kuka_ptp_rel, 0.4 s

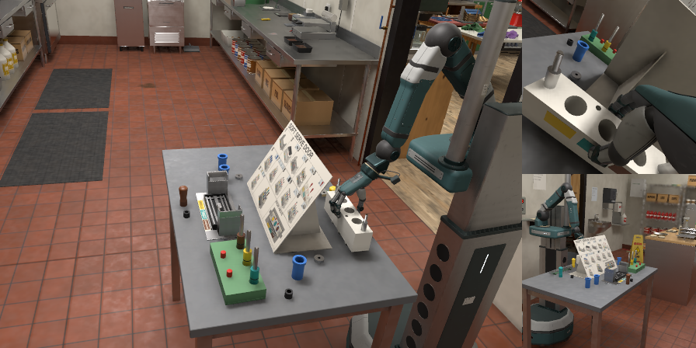R joints -92 38 131 -28 9, 21 459 931, -10 2 -99, 9 100 1, 53, tips 15 13 124, 21 80 125, 4 81 125. Torso joints 748. Base. Camera -999 1154 1714, 82 -31 -49, -31 -95 7

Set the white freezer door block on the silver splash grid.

PTP_REL {A1 -0.01, A2 -0.93, A3 0.29, A4 0.62, A5 0.01}
GRIP(36.4)
SET_thumb({thumb_x 1.9, thumb_y 13.5, thumb_z -7.0})
SET_index({index_x -0.3, index_y -10.7, index_z -4.2})
SET_middle({middle_x 1.0, middle_y -7.6, middle_z -2.3})
